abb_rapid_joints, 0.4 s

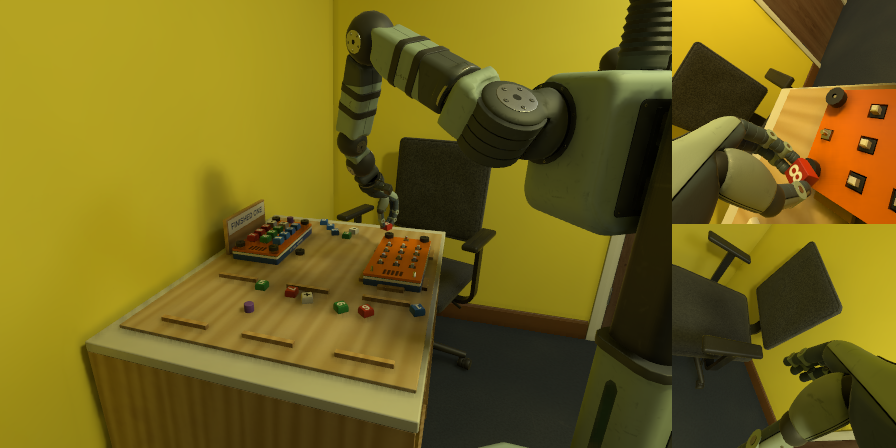R joints 142 53 50 130 66 11 -14, 459 -248 245, 0 0 -100, 100 -10 0, 81, tips 13 -10 103, 18 89 104, 3 90 105, -11 90 102. L joints 128 26 -6 106 -27 -11 -76, 479 229 90, 0 -1 -100, -54 84 -1, 17, tips 13 -24 104, 19 -53 106, 5 -53 105, -9 -35 48. Torso joints 709. Base. Camera -449 585 433, 92 -21 -33, -23 -97 0
T_ROB_R: MoveAbsJ [142.5,53.0,50.5,129.9,66.2,10.5,-13.6], vmax, fine, tool0;
T_ROB_R: g_MoveTo 80.6;
T_ROB_R: Set_thumb [12.5,-10.4,103.3];
T_ROB_R: Set_index [17.7,89.0,104.3];
T_ROB_R: Set_middle [3.3,89.6,105.3];
T_ROB_R: Set_ring [-10.5,89.9,102.2];
T_ROB_L: MoveAbsJ [127.8,26.0,-5.9,106.4,-26.9,-10.9,-75.8], vmax, fine, tool0;
T_ROB_L: g_MoveTo 16.9;
T_ROB_L: Set_thumb [12.6,-23.6,104.2];
T_ROB_L: Set_index [19.2,-53.0,105.8];
T_ROB_L: Set_middle [4.6,-53.2,105.0];
T_ROB_L: Set_ring [-8.8,-35.3,47.7];
Set_torso [708.8];
Set_base [0.0,0.0,0.0];

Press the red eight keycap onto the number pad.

T_ROB_R: MoveAbsJ [142.6,53.1,50.5,129.9,66.2,10.4,-13.6], vmax, fine, tool0;
T_ROB_L: MoveAbsJ [126.6,23.0,-14.0,101.7,-35.7,-39.3,-107.8], vmax, fine, tool0;
T_ROB_L: g_MoveTo 1.9;
T_ROB_L: Set_thumb [14.6,-42.7,97.6];
T_ROB_L: Set_index [17.9,-42.2,102.4];
T_ROB_L: Set_middle [4.4,-43.6,101.1];
T_ROB_L: Set_ring [-8.8,-36.3,46.7];
